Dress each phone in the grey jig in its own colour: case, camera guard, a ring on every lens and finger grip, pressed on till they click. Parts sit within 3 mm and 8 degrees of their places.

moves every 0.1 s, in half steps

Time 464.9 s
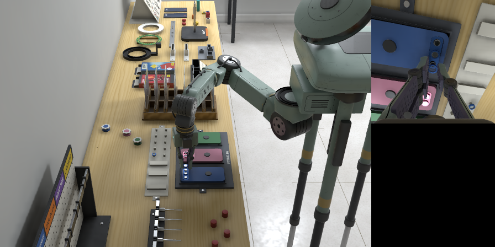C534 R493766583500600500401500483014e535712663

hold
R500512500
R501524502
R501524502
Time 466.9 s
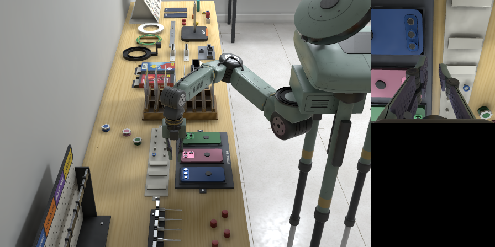C534 R481763594500600500400500504019e537711664

R410504579500544500500e500502500
R413512576501542502500e494506496
R428516561501534502500e491506496
R448514544501526502500
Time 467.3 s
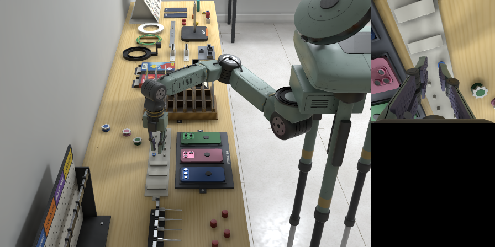C534 R466765607501600500404501528019e536712664

R472510523
R490504507
R498500501
hold
R500502500500500500503
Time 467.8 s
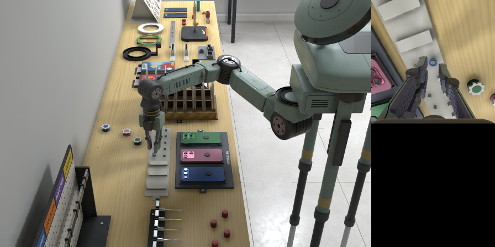C534 R462766610500600500406500534019e535713663

R500516500
R499532498
R499534498501502502500
R500526500
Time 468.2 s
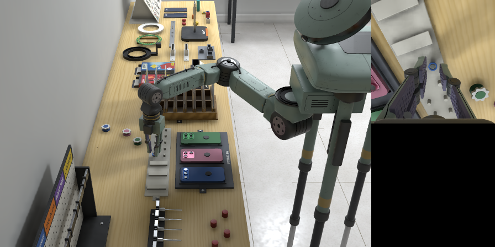C534 R462771610500600500406500535022e535715663

R501512502500500500500
hold
hold
hold
R500500500500500500487
